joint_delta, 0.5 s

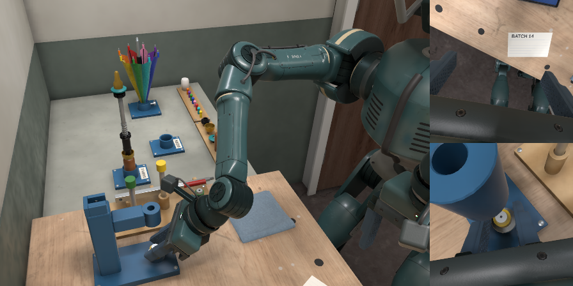R joints 102 7 -124 71 -112 75 -68, 641 -134 844, 53 -45 -72, -65 -76 -1, 30. L joints 126 46 -107 98 -64 97 -130, 443 224 1030, 0 0 -100, 0 -100 0, 110. Torso joints 287. Base. Camera 824 343 1440, -46 -68 -57, -83 55 1

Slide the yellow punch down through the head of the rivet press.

R564521523603530543520509 L500500500500500500500500 B500500500
